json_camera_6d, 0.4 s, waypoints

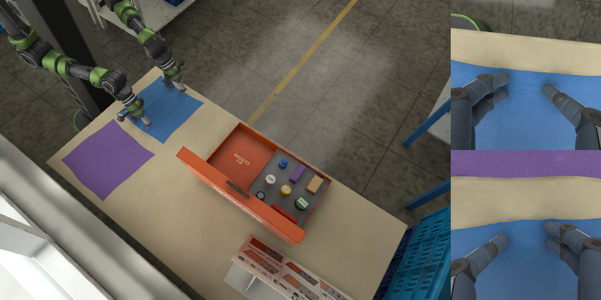R -365 -118 1348, -1 46 89, -80 -53 27, 44, tips 0 -30 146, 12 30 147, -12 32 147. L -229 -279 1433, -1 46 89, 80 54 -26, 40, tips 0 29 145, 12 -28 146, -12 -29 147. Base. Camera 1964, 1 -46 -89
{"right": {"position": [-0.365, -0.118, 1.348], "rotation": [-0.598, 0.710, -0.373, -0.801, -0.535, 0.268], "gripper": 0.044, "thumb": [0.000, -0.030, 0.146], "index": [0.012, 0.030, 0.147], "middle": [-0.012, 0.032, 0.147]}, "left": {"position": [-0.229, -0.279, 1.433], "rotation": [0.598, -0.710, 0.372, 0.802, 0.536, -0.264], "gripper": 0.040, "thumb": [0.000, 0.029, 0.145], "index": [0.012, -0.028, 0.146], "middle": [-0.012, -0.029, 0.147]}, "base": [0.000, 0.000, 0.000]}

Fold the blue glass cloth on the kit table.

{"right": {"position": [-0.365, -0.119, 1.347], "rotation": [-0.598, 0.710, -0.372, -0.801, -0.534, 0.269], "gripper": 0.044, "thumb": [0.000, -0.030, 0.145], "index": [0.012, 0.033, 0.147], "middle": [-0.012, 0.030, 0.147]}, "left": {"position": [-0.229, -0.280, 1.432], "rotation": [0.598, -0.710, 0.372, 0.802, 0.537, -0.263], "gripper": 0.049, "thumb": [0.000, 0.035, 0.146], "index": [0.012, -0.032, 0.147], "middle": [-0.012, -0.032, 0.147]}, "base": [0.000, 0.000, 0.000]}
